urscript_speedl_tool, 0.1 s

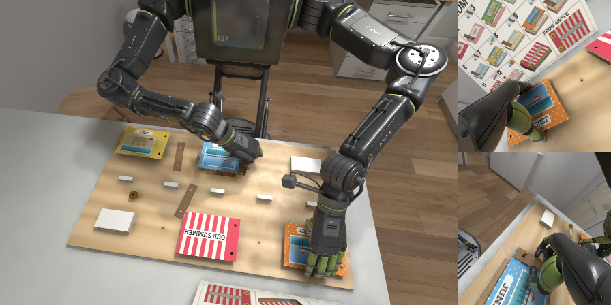R 57 612 374, 0 100 6, 99 1 -13, 10, tips 17 29 107, 18 63 108, 6 45 63, -10 43 56, -22 41 51. L 209 608 119, 0 100 2, 10 -2 99, 96, tips 9 2 125, 22 -116 120, 4 -113 124, -14 -116 119, -28 -112 96. Base. Camera 636, 1 84 54, 100 -2 0

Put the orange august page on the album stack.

speedl(in_tool([0.000, 0.000, -0.004, 0.00, 0.00, 0.00]), a=5) # right
rq_move(255) # right
set_thumb([0.005, -0.024, 0.014]) # right
set_index([-0.009, 0.024, 0.009]) # right
set_middle([0.000, 0.000, 0.000]) # right
set_ring([0.000, 0.000, 0.000]) # right
set_little([0.000, 0.000, 0.000]) # right
speedl(in_tool([0.000, 0.000, 0.000, 0.00, 0.00, 0.00]), a=5) # left
rq_move(26) # left
set_thumb([0.000, 0.000, 0.000]) # left
set_index([0.000, 0.000, 0.000]) # left
set_middle([0.000, 0.000, 0.000]) # left
set_ring([0.000, 0.000, 0.000]) # left
set_little([0.000, 0.000, 0.000]) # left
set_base([0.000, 0.000, 0.00])
